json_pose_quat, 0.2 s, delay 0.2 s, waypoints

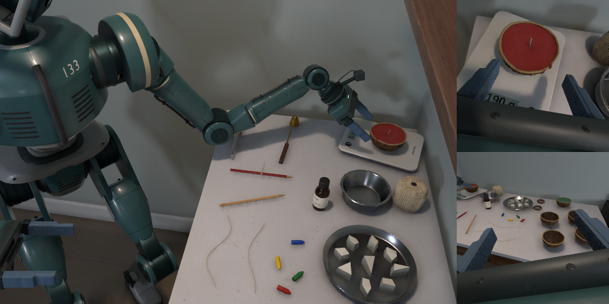R 418 -102 255, 51 85 -12, 84 -47 27, 110. L 359 751 84, 61 47 -63, 61 -79 0, 89. Camera 917 -108 849, -61 42 -67, 57 82 0
{"right": {"position": [0.418, -0.102, 0.255], "rotation": [0.248, -0.594, -0.454, -0.617], "gripper": 0.110}, "left": {"position": [0.359, 0.751, 0.084], "rotation": [0.140, -0.855, -0.289, -0.407], "gripper": 0.089}}

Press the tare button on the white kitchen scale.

{"left": {"position": [0.337, 0.714, 0.051], "rotation": [0.131, -0.867, -0.291, -0.383], "gripper": 0.036}}
